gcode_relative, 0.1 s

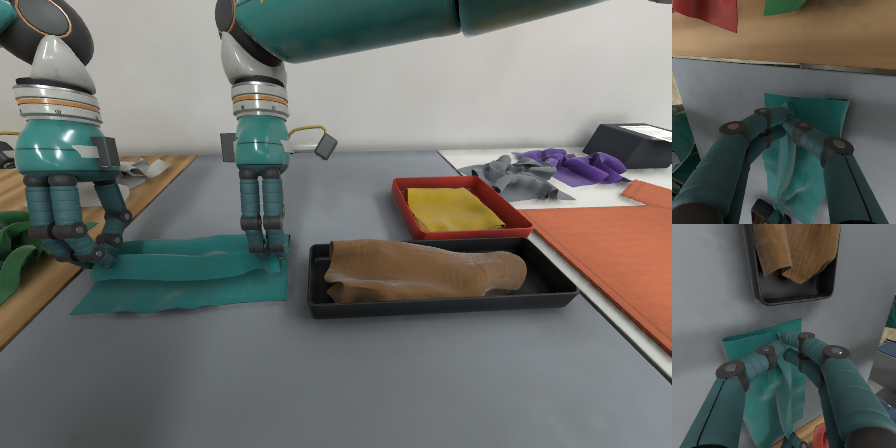R 414 80 44, -44 -2 -90, -90 -4 44, 0, tips 0 -7 146, 12 5 147, -12 5 147. L 400 285 43, -43 -3 -90, 90 6 -43, 0, tips 0 7 146, 12 -4 147, -12 -4 147. Base. Head 0 38. Camera 195 0 249, 79 0 -62, 0 -100 0

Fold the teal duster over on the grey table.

T1 G91 G1 X-0.1 Y-0.2 Z-1.0 A0.1 B1.4 C-0.1 S0.0
T2 G91 G1 X-0.1 Y0.2 Z-1.7 A0.0 B1.4 C0.0 S0.3
